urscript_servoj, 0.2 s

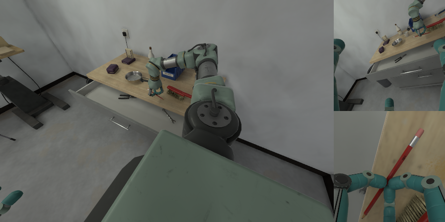R joints 88 79 -109 87 -118 75 -87, 429 -588 192, 11 -11 -99, -21 -97 8, 3, tips 0 -13 132, 6 4 133, -7 4 132. L joints 23 28 2 136 -112 81 -133, 410 89 471, 33 -94 -7, -94 -33 -7, 142, tips 0 82 147, 71 -41 147, -71 -41 147. Torso joints 443. Camera 60 -70 746, 30 -57 -76, -88 -47 0
servoj([1.5285, 1.3768, -1.8939, 1.5220, -2.0642, 1.3063, -1.5262]) # right
rq_move(250) # right
set_thumb([0.000, -0.013, 0.132]) # right
set_index([0.006, 0.004, 0.133]) # right
set_middle([-0.007, 0.004, 0.132]) # right
servoj([0.4052, 0.4934, 0.0340, 2.3695, -1.9566, 1.4128, -2.3252]) # left
rq_move(0) # left
set_thumb([0.000, 0.082, 0.147]) # left
set_index([0.071, -0.041, 0.147]) # left
set_middle([-0.071, -0.041, 0.147]) # left
set_torso([0.443])

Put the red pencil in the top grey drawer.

servoj([1.5366, 1.3615, -1.8891, 1.5288, -2.0763, 1.3278, -1.4987]) # right
rq_move(255) # right
set_thumb([0.000, -0.011, 0.131]) # right
set_index([0.002, 0.001, 0.130]) # right
set_middle([-0.004, 0.002, 0.130]) # right
servoj([0.4061, 0.4928, 0.0327, 2.3705, -1.9582, 1.4129, -2.3236]) # left
